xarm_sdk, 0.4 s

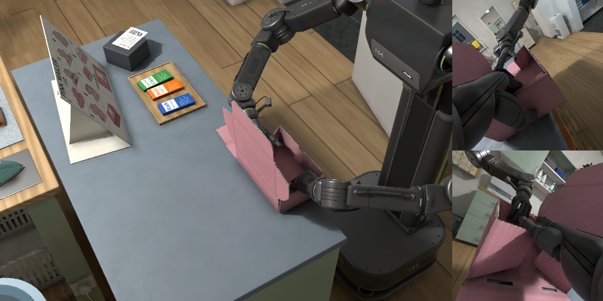R 497 -75 877, -3 56 -83, 35 79 51, 39, tips 57 75 71, 29 122 78, 5 132 82, -20 124 79, -41 103 69. L 480 108 891, -8 -20 -98, -5 98 -19, 14, tips 14 -29 102, 19 -55 105, 4 -56 105, -10 -57 102, -23 -57 92. Base. Camera 1078 806 2089, -30 -59 -75, -87 50 -5
right.set_servo_cartesian([496.7, -75.0, 877.2, 148.4, -12.5, 163.7])
right.set_gripper_position(413)
right.move_thumb(56.8, 75.3, 71.3)
right.move_index(28.6, 122.4, 78.3)
right.move_middle(4.6, 131.7, 82.4)
right.move_ring(-19.6, 124.1, 78.6)
right.move_little(-41.4, 103.3, 69.1)
left.set_servo_cartesian([480.1, 108.4, 891.1, -168.8, -4.9, -178.0])
left.set_gripper_position(143)
left.move_thumb(13.7, -29.1, 102.3)
left.move_index(18.7, -54.6, 105.4)
left.move_middle(4.0, -56.0, 105.3)
left.move_ring(-9.9, -57.2, 102.0)
left.move_little(-23.1, -56.8, 91.8)
base.move(0.0, 0.0, 0.0)

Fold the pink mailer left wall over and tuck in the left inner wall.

right.set_servo_cartesian([494.8, -75.2, 866.5, 148.0, -13.8, 163.7])
right.set_gripper_position(485)
right.move_thumb(61.6, 69.0, 74.2)
right.move_index(28.2, 122.2, 78.6)
right.move_middle(4.5, 131.4, 82.5)
right.move_ring(-19.6, 123.8, 78.0)
right.move_little(-42.4, 99.1, 73.8)
left.set_servo_cartesian([481.1, 110.4, 888.7, -168.9, -4.9, -177.6])
left.set_gripper_position(2)
left.move_thumb(15.5, -47.9, 94.4)
left.move_index(17.2, -37.0, 98.8)
left.move_middle(4.1, -46.8, 101.7)
left.move_ring(-9.8, -53.5, 101.0)
left.move_little(-23.1, -52.0, 91.3)
base.move(-0.1, 0.0, 0.0)
